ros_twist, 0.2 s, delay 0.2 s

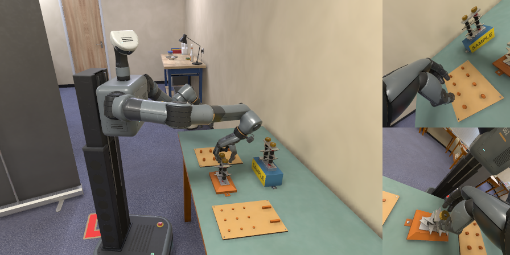R 545 -148 155, 0 2 -100, -99 11 0, 33, tips 17 22 123, 26 71 125, 6 71 125, -13 40 67. L 446 137 203, 0 0 -100, -97 -25 0, 35, tips 17 -21 124, 26 -72 124, 6 -73 124, -13 -40 67. Base. Camera 478 -1142 754, -8 91 -40, 100 9 0

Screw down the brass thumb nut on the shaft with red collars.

right_twist: {linear: {x: 0.000, y: 0.000, z: 0.000}, angular: {x: 0.00, y: 0.00, z: 0.00}}
right_gripper: {position: 0.033}
right_thumb: {thumb_x: 0.000, thumb_y: 0.000, thumb_z: 0.000}
right_index: {index_x: 0.000, index_y: 0.000, index_z: 0.000}
right_middle: {middle_x: 0.000, middle_y: 0.000, middle_z: 0.000}
right_ring: {ring_x: 0.000, ring_y: 0.000, ring_z: 0.000}
left_twist: {linear: {x: 0.000, y: 0.000, z: 0.000}, angular: {x: 0.00, y: 0.00, z: 0.00}}
left_gripper: {position: 0.035}
left_thumb: {thumb_x: 0.000, thumb_y: 0.000, thumb_z: 0.000}
left_index: {index_x: 0.000, index_y: 0.000, index_z: 0.000}
left_middle: {middle_x: 0.000, middle_y: 0.000, middle_z: 0.000}
left_ring: {ring_x: 0.000, ring_y: 0.000, ring_z: 0.000}
cmd_vel: {linear: {x: 0.000, y: 0.000}, angular: {z: 0.00}}
